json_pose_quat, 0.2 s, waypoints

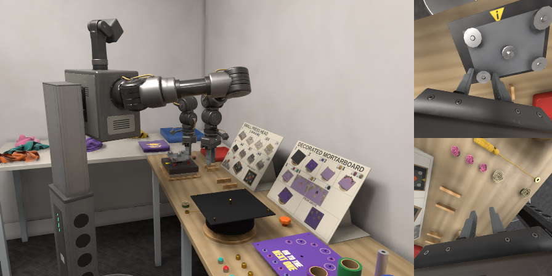R 428 -287 166, 0 0 -100, -95 -31 0, 29. L 509 -14 114, 0 0 -100, 76 65 0, 41. Base. Camera -513 -1321 611, 64 73 -23, 75 -66 1
{"right": {"position": [0.428, -0.287, 0.166], "rotation": [0.001, -0.810, 0.586, 0.000], "gripper": 0.029}, "left": {"position": [0.509, -0.014, 0.114], "rotation": [0.002, -0.417, -0.909, -0.001], "gripper": 0.041}, "base": [0.000, 0.000, 0.000]}

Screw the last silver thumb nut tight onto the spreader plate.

{"right": {"position": [0.428, -0.286, 0.166], "rotation": [-0.001, -0.810, 0.586, 0.000]}, "left": {"position": [0.510, -0.014, 0.114], "rotation": [0.002, -0.295, -0.956, -0.001]}}
